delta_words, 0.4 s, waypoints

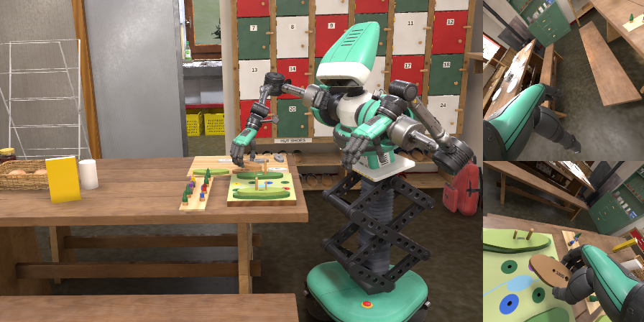R 2 572 1888, 0 100 1, -69 1 -73, 45, tips 15 16 124, 21 76 125, 4 75 125, -12 73 122, -27 71 109. L 334 407 1322, 1 100 0, 95 -1 30, 96, tips 15 12 123, 21 -106 124, 4 -106 125, -13 -107 122, -28 -104 102. Base. Camera 693, -1 29 96, 100 3 0

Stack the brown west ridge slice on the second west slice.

R right 31 up 13 near 83 ccw 26 close 15t501524495i499485497m500494498r501496499l500500500 L right 0
